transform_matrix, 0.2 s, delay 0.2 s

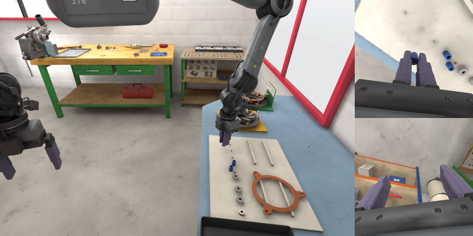R 308 -243 259, 0 0 -100, 0 100 0, 94. L 166 395 79, 0 0 -100, 99 11 0, 15. Base. Camera 753 -5 613, -82 25 -52, 30 95 -1
right matrix: -1.000 0.001 0.000 0.308 0.001 1.000 0.000 -0.243 0.000 0.000 -1.000 0.259; gripper: 0.094
left matrix: -0.112 0.994 -0.002 0.166 0.994 0.112 0.005 0.395 0.005 -0.001 -1.000 0.079; gripper: 0.015
base: 0.000 0.000 0.000

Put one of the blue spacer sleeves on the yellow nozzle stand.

right matrix: -1.000 0.001 -0.001 0.307 0.001 1.000 0.000 -0.243 0.001 0.000 -1.000 0.259
left matrix: -0.314 0.950 0.001 0.088 0.950 0.314 -0.005 0.449 -0.005 -0.001 -1.000 0.110; gripper: 0.000
